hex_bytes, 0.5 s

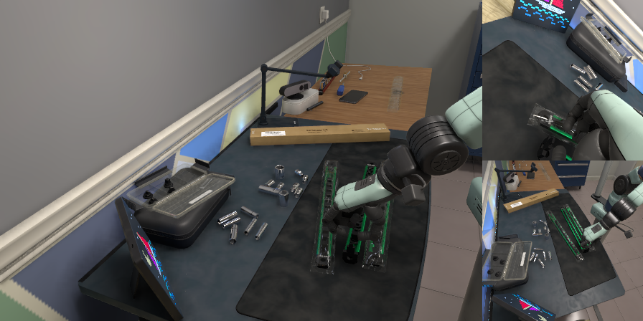R 187 494 588, 0 100 0, -93 0 36, 11, tips 18 29 107, 17 66 107, 6 44 74, -10 40 65, -21 39 60. Camera 561, -3 47 88, 100 5 0

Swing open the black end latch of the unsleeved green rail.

7F67F97E8800800800CE380179886D7E7882889800800800800800800800800800
